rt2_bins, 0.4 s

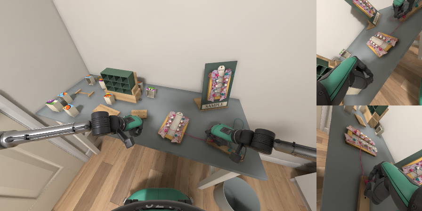R 372 -281 18, 10 -6 -99, 82 58 5, 0, tips 18 34 105, 19 55 107, 6 43 71, -10 40 63, -21 39 57. L 377 99 72, 0 0 -100, -79 61 0, 0, tips 13 -41 123, 18 -52 126, 6 -44 68, -10 -42 60, -22 -40 54. Base. Head 0 41. Camera 121 0 537, 69 0 -72, 0 -100 0

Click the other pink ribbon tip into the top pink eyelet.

0 128 128 128 128 128 128 236 128 127 128 127 133 128 128 128 130 128 128 130 128 128 129 128 128 128 128 128 128 255 128 128 128 128 128 128 128 128 128 128 128 128 128 128 128 128 128 128 128 128
